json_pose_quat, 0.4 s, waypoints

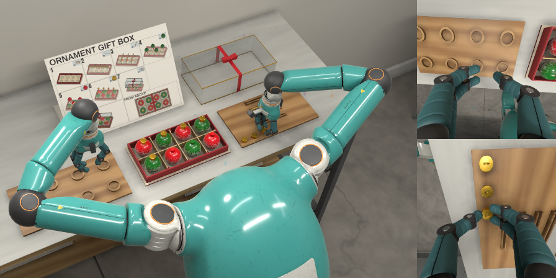R 381 -298 34, 2 0 -100, 100 2 2, 11, tips 0 -15 145, 12 13 146, -12 13 146. L 430 300 132, 1 4 -100, 0 -100 -4, 23, tips 0 21 145, 12 -19 146, -12 -19 147. Base. Camera -585 524 1543, 53 -33 -79, -47 -88 5
{"right": {"position": [0.381, -0.298, 0.034], "rotation": [0.010, 0.699, 0.715, 0.007], "gripper": 0.011, "thumb": [0.000, -0.015, 0.145], "index": [0.012, 0.013, 0.146], "middle": [-0.012, 0.013, 0.146]}, "left": {"position": [0.430, 0.300, 0.132], "rotation": [0.019, -1.000, 0.000, -0.003], "gripper": 0.023, "thumb": [0.000, 0.021, 0.145], "index": [0.012, -0.019, 0.146], "middle": [-0.012, -0.019, 0.147]}, "base": [0.000, 0.000, 0.000]}

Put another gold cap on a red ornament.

{"right": {"position": [0.390, -0.215, 0.082], "rotation": [0.008, 0.536, 0.844, 0.008], "gripper": 0.000, "thumb": [0.000, -0.006, 0.142], "index": [0.012, 0.008, 0.144], "middle": [-0.012, 0.007, 0.145]}}
